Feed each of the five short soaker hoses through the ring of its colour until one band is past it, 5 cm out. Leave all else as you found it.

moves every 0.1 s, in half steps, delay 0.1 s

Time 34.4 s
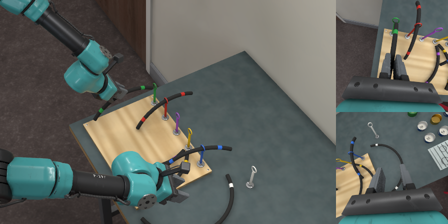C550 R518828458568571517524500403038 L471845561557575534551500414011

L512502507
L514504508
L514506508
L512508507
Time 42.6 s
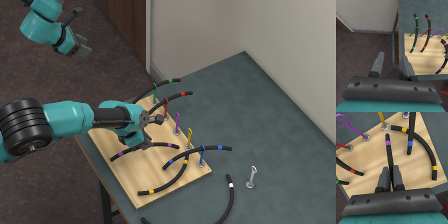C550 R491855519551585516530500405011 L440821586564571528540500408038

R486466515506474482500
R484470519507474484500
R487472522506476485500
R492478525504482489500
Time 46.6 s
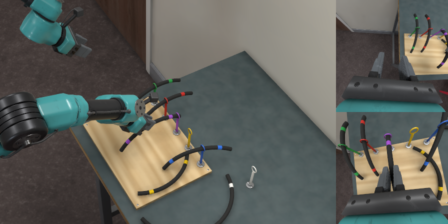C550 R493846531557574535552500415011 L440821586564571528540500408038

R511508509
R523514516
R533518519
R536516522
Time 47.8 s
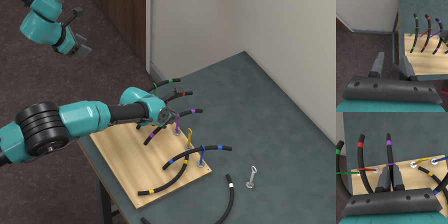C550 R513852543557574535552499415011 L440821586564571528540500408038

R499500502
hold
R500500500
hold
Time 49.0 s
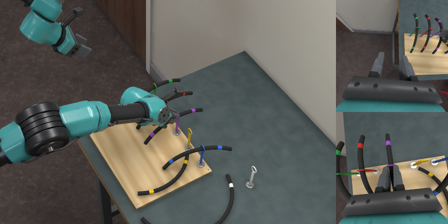C550 R513852543557574535552499415011 L440821586564571528540500408038

hold
R500500500500500500523
hold
hold
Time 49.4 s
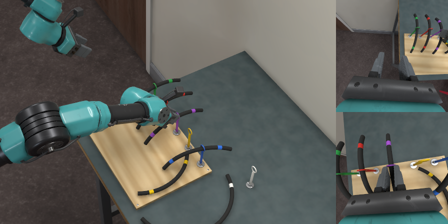C550 R513852543557574535552499415023 L440821586564571528540500408038

hold
hold
hold
R498494499
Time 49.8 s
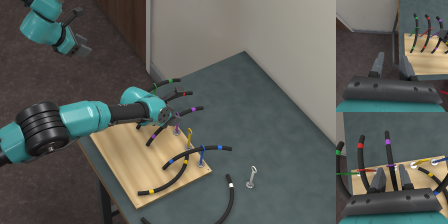C550 R513852543557574535552499415034 L440821586564571528540500408038

R495472492
R492456479
R491464448499500502500
R494486420497500505504
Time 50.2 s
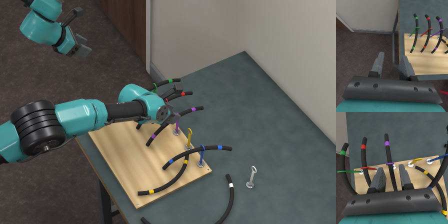C550 R511845538557574535552499415034 L440821586564571528540500408038

R500508407496502511500
R503526404494502515500
R505534405491504515500
R505536405491504515500
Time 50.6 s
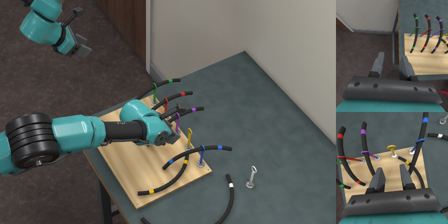C550 R511849517550581530551500414038 L440821586564571528540500408038

R505534405491502515500
R504530411493502512500
R504526428495502509500
R504520446497502505500
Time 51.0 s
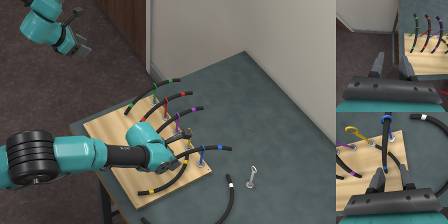C550 R512856498543587524549500413038 L440821586564571528540500408038

R502510473
hold
hold
R501502503
R506520506500498500500
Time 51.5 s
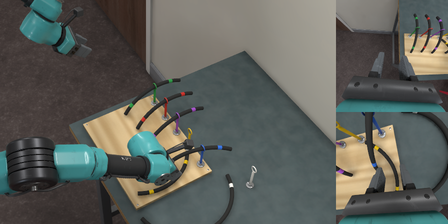C550 R513857494542587524549500413038 L440821586564571528540500408038

R513538510500496500500
R513546510
R510544506500498500500
R505536503
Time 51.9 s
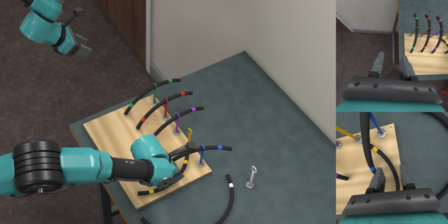C550 R515865496542587525551500414038 L440821586564571528540500408038

R503530502
R502522501
R500518500
hold
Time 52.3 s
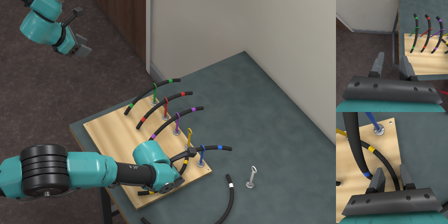C550 R516871497542587525551500414038 L440821586564571528540500408038

hold
R500500500
R500500500500500500462
hold
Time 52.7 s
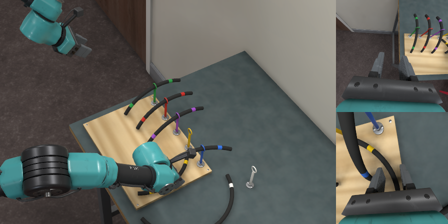C550 R516872497542587525551500414038 L440821586564571528540500408038

hold
hold
hold
hold
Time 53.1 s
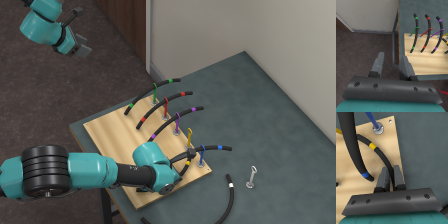C550 R516872497542587525551500414011 L440821586564571528540500408038

hold
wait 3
R497498498
R490494494
R479488488
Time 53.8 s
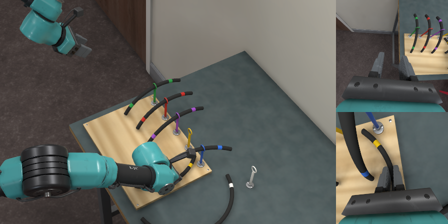C550 R515871496542587525551500414011 L440821586564571528540500408038

R471484483
R462480477
R457480474
R457480474
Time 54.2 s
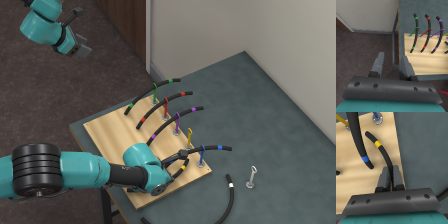C550 R507867491542587525551500414011 L440821586564571528540500408038

R462480477
R469478482
R479480488
R488482493
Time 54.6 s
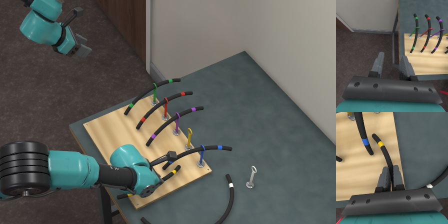C550 R500863487542587525551500414011 L440821586564571528540500408038

R493480496
R495476497
R496468500
R498454503501500498500
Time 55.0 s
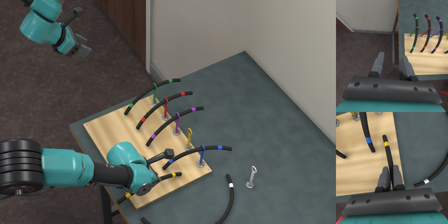C550 R498857487542587525551500414011 L440821586564571528540500408038

R498438508502500497500
R496434519504500493500
R493436531506498490500
R492452549509498485500
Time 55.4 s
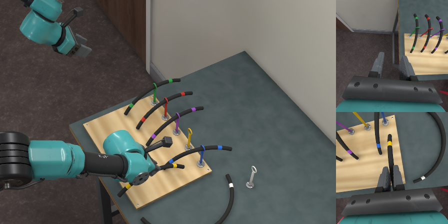C550 R497844491546584528551500414011 L440821586564571528540500408038

R492472560510498483500
R492492568509498485500
R496508565508500486500
R502518555505500491500
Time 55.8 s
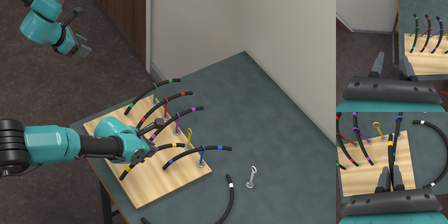C550 R496841505555576534552500415011 L440821586564571528540500408038

R508518542503500495500
R509516528
R508510518
R503506507
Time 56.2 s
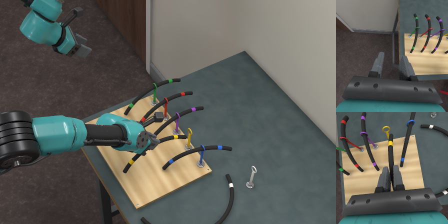C550 R498844512557574535552500415011 L440821586564571528540500408038

hold
hold
R500500500
hold
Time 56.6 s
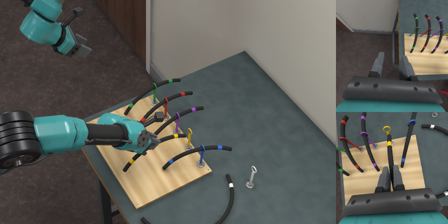C550 R498845512557574535552500415011 L440821586564571528540500408038

hold
hold
hold
hold
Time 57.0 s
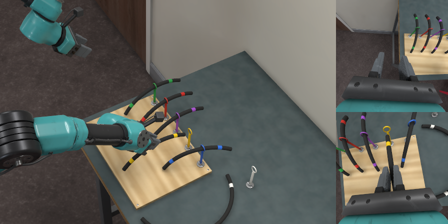C550 R498845512557574535552500415011 L440821586564571528540500408038

hold
hold
hold
hold
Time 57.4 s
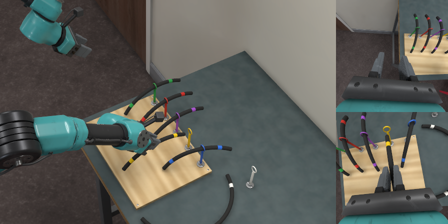C550 R498845512557574535552500415011 L440821586564571528540500408038

hold
hold
hold
hold
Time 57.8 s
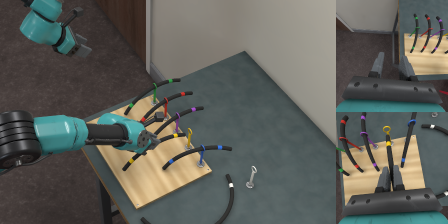C550 R498845512557574535552500415011 L440821586564571528540500408038

hold
hold
hold
R503498502
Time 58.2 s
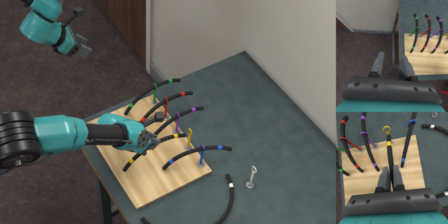C550 R498845512557574535552500415011 L440821586564571528540500408038

R508494507
R509494508
R508496507
R508498507
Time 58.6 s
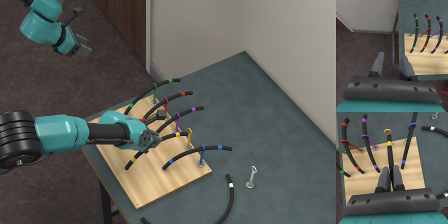C550 R499844513557575535552500415011 L440821586564571528540500408038

R509500508
R512502507
R514504508
R514508508
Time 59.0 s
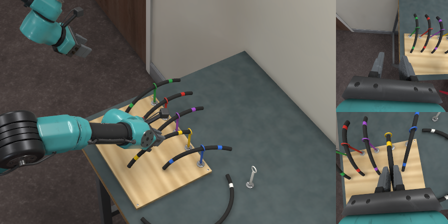C550 R502844515557575535552500415011 L440821586564571528540500408038

R512508507
R507504504
R502502501
hold
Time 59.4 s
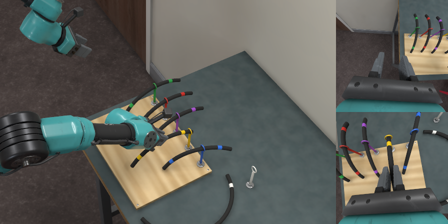C550 R504845516557574535552500415011 L440821586564571528540500408038

hold
R510508506
R523516512
R534520518
R536518522
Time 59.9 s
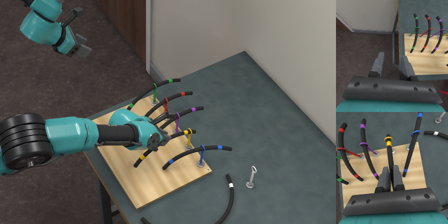C550 R508848518557575535552500415011 L440821586564571528540500408038

R540518524
R543514526
R545510527
R541506525
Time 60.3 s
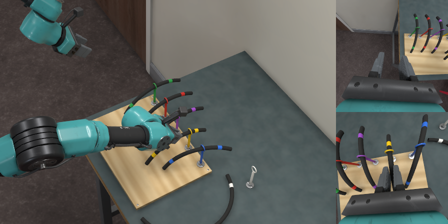C550 R517851524557575535552500415011 L440821586564571528540500408038

R536504522
R527500516
R515498509
hold
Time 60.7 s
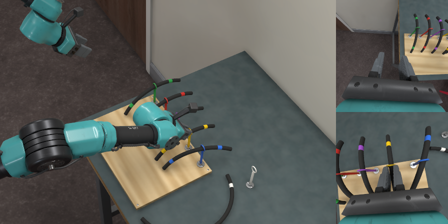C550 R523851527557575535552500415011 L440821586564571528540500408038

hold
hold
hold
hold
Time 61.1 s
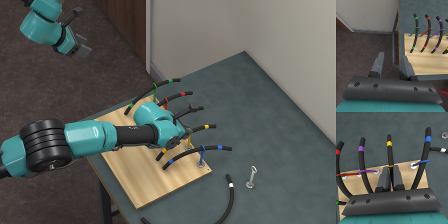C550 R523851527557574535552500415011 L440821586564571528540500408038

R500500500500500500523
hold
hold
hold
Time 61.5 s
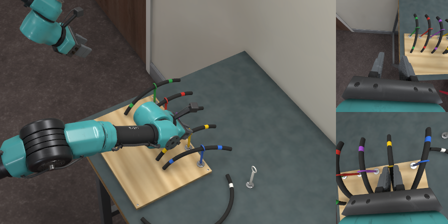C550 R523851527557574535552500415011 L440821586564571528540500408038

hold
hold
hold
hold
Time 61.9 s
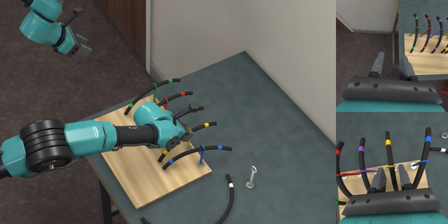C550 R523851527557574535552500415034 L440821586564571528540500408038

R498486496
R492462490
R488446474
R488444446500502500500
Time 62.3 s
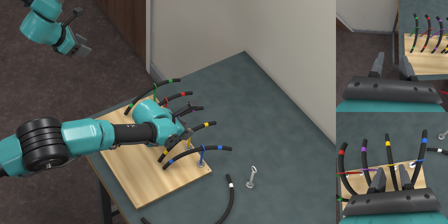C550 R522844525557574535552500415034 L440821586564571528540500408038

R489454424501506498500
R492466412501510498500
R495478406501512498540
R497482400501514498540
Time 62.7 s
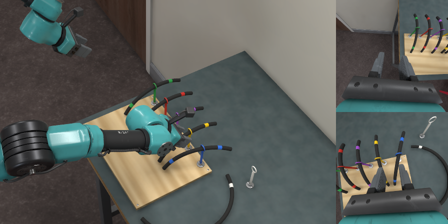C550 R520837506560573531546500411034 L440821586564571528540500408038

R497480400501516498540
R496480402501516498540
R496482402501516498540
R497482403501516498532
